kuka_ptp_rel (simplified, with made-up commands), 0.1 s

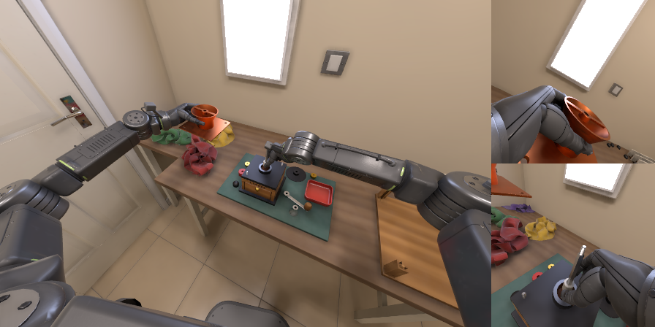R joints 82 30 -89 100 50 -56 89, 575 15 154, 0 43 -90, 100 1 0, 12, tips 13 22 104, 13 57 106, 5 36 62, -9 34 55, -18 33 50. L joints 56 62 -52 86 142 -29 7, 625 251 291, 15 -96 -23, -98 -12 -15, 63, tips 11 1 105, 17 -82 106, 3 -68 106, -10 -72 102, -24 -87 86. Torso joints 701. Base. Camera 135 16 574, 70 12 -70, 18 -98 0

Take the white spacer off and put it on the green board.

R: GRIP(5.1)
R: SET_thumb({thumb_x -1.0, thumb_y 1.1, thumb_z 0.1})
R: SET_index({index_x 0.0, index_y -4.1, index_z 0.1})
L: GRIP(48.3)
